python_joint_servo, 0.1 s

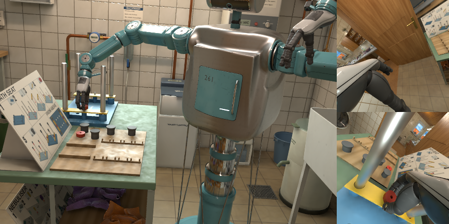R joints 63 95 -95 73 153 -47 -88, 326 -599 88, -2 4 -100, 86 52 0, 34, tips 16 22 125, 21 71 126, 4 70 125. L joints 89 76 -27 118 99 -107 27, 354 360 474, 1 0 -100, -97 26 -1, 96, tips 15 12 123, 21 -106 124, 4 -106 125. Torso joints 355. Base. Camera 1266 641 610, -75 -58 -33, -63 77 8
right.servo_j([1.101, 1.660, -1.659, 1.273, 2.665, -0.821, -1.534])
right.gripper.move(0.034)
right.move_thumb(0.016, 0.022, 0.125)
right.move_index(0.021, 0.071, 0.126)
right.move_middle(0.004, 0.070, 0.125)
left.servo_j([1.545, 1.335, -0.477, 2.053, 1.723, -1.864, 0.466])
left.gripper.move(0.096)
left.move_thumb(0.015, 0.012, 0.123)
left.move_index(0.021, -0.106, 0.124)
left.move_middle(0.004, -0.106, 0.125)
torso.move(0.355)
base.move(0.000, 0.000, 0.000)

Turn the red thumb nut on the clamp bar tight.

right.servo_j([1.119, 1.572, -1.632, 1.120, 2.612, -1.091, -1.971])
right.gripper.move(0.037)
right.move_thumb(0.015, 0.020, 0.125)
right.move_index(0.021, 0.073, 0.126)
right.move_middle(0.004, 0.073, 0.125)
